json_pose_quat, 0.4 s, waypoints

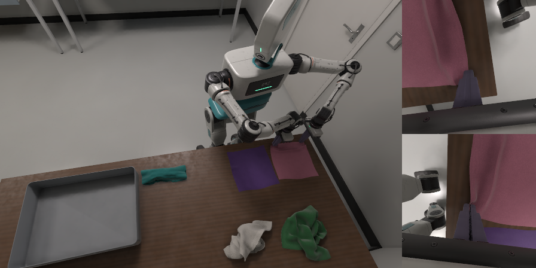R 345 89 832, 3 0 -100, 97 -23 3, 2. L 379 279 813, 8 -2 -100, -97 24 -8, 0. Base. Camera 688 -613 1888, -46 24 -86, 37 93 6
{"right": {"position": [0.345, 0.089, 0.832], "rotation": [0.012, 0.785, 0.620, 0.012], "gripper": 0.002}, "left": {"position": [0.379, 0.279, 0.813], "rotation": [0.026, -0.615, 0.787, -0.032], "gripper": 0.000}, "base": [0.000, 0.000, 0.000]}

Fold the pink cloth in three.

{"right": {"position": [0.344, 0.089, 0.831], "rotation": [0.014, 0.785, 0.619, 0.011], "gripper": 0.006}, "left": {"position": [0.384, 0.280, 0.829], "rotation": [0.021, -0.616, 0.787, -0.026]}}
